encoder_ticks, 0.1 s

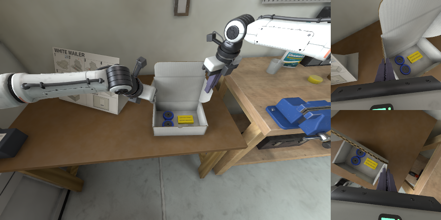R joints 100 32 -105 73 98 -75 16, 603 -199 193, 16 5 -99, 40 -92 1, 2. L joints 85 33 -96 103 51 -61 60, 584 66 162, 57 -21 -79, -35 -94 -1, 2. Torso joints 388. Base. Head 0 49. Camera 148 0 574, 66 0 -75, -1 -100 0
3190,2410,854,2880,3161,1197,2235,2,3018,2424,956,3222,2632,1352,2736,2,388,0,0,2048,2043,2604

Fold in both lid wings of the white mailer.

3204,2413,834,2934,3132,1218,2430,3,3002,2351,958,3224,2549,1230,2931,4,389,0,0,2048,2042,2604
